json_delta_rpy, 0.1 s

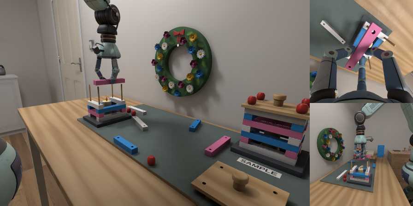R 412 131 191, -4 -2 -100, -3 100 -2, 21, tips 0 -24 146, 12 10 144, -12 10 144. Base. Camera 53 -525 283, 67 70 -25, 73 -69 1

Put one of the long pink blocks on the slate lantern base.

{"arm": {"position": {"x": -0.1, "y": -0.2, "z": -10.9}, "rotation": {"roll": -0.1, "pitch": 0.0, "yaw": -0.1}, "grip": 0.04}}
